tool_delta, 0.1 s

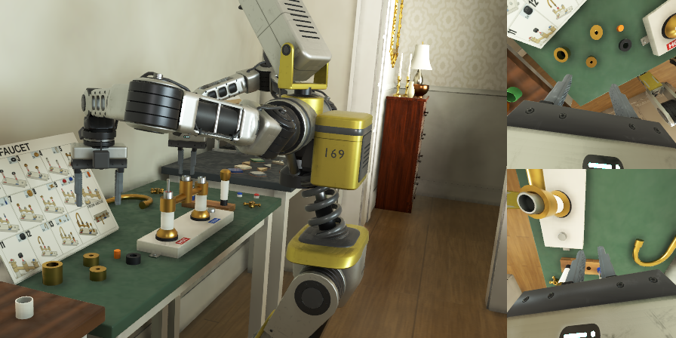R -184 350 1615, 0 100 0, -100 0 4, 24. L -316 321 1126, 0 100 0, 92 0 38, 70. Base. Camera 502, 1 20 98, 100 -6 0

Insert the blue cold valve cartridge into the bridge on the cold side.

R441500522500500515500 L500500500 B500500500
